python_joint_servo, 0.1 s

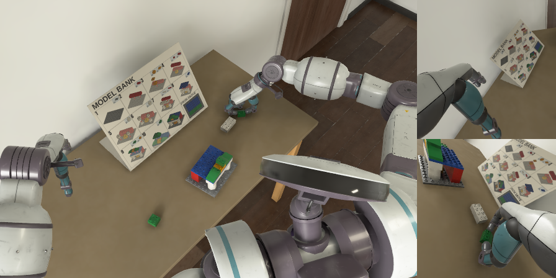R joints 118 42 -91 93 106 -53 -38, 773 -74 6, -1 0 -100, 16 99 0, 16, tips 24 32 133, 25 84 135, 9 54 93. L joints 111 108 -48 122 98 -75 18, 498 552 332, 0 1 -100, -100 0 0, 119, tips 22 14 152, 30 -130 154, 6 -130 154. Torso joints 287. Base. Camera -93 308 1240, 53 -15 -84, -28 -96 0
right.servo_j([2.052, 0.742, -1.585, 1.620, 1.847, -0.926, -0.667])
right.gripper.move(0.016)
right.move_thumb(0.024, 0.032, 0.133)
right.move_index(0.025, 0.084, 0.135)
right.move_middle(0.009, 0.054, 0.093)
left.servo_j([1.939, 1.888, -0.843, 2.131, 1.702, -1.316, 0.320])
left.gripper.move(0.119)
left.move_thumb(0.022, 0.014, 0.152)
left.move_index(0.030, -0.130, 0.154)
left.move_middle(0.006, -0.130, 0.154)
torso.move(0.287)
base.move(0.000, 0.000, 0.000)

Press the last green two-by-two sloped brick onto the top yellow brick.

right.servo_j([2.048, 0.741, -1.585, 1.618, 1.845, -0.923, -0.669])
right.gripper.move(0.000)
right.move_thumb(0.024, 0.041, 0.133)
right.move_index(0.026, 0.073, 0.135)
